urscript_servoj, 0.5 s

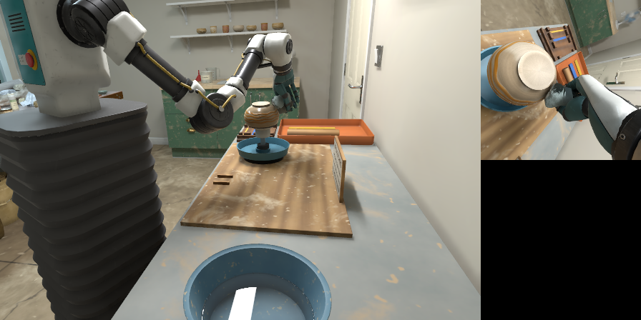R joints 30 27 99 34 -97 -45, 527 -380 191, 9 -36 -93, 71 68 -20, 0, tips 16 46 121, 22 58 125, 4 56 125, -13 51 122, -28 54 109. Torso joints 449. Base. Camera -406 -890 412, 73 58 -36, 60 -80 -5
servoj([0.5184, 0.4654, 1.7250, 0.5857, -1.6955, -0.7928])
rq_move(255)
set_thumb([0.016, 0.046, 0.121])
set_index([0.022, 0.058, 0.125])
set_middle([0.004, 0.056, 0.125])
set_ring([-0.013, 0.051, 0.122])
set_little([-0.028, 0.054, 0.109])
set_torso([0.449])
set_base([0.000, 0.000, 0.0000])

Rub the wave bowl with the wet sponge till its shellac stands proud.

servoj([0.6871, 0.4071, 1.3566, 0.6689, -1.7171, -0.9968])
set_thumb([0.018, 0.067, 0.111])
set_index([0.020, 0.041, 0.118])
set_middle([0.004, 0.048, 0.121])
set_base([0.000, 0.000, -0.0003])
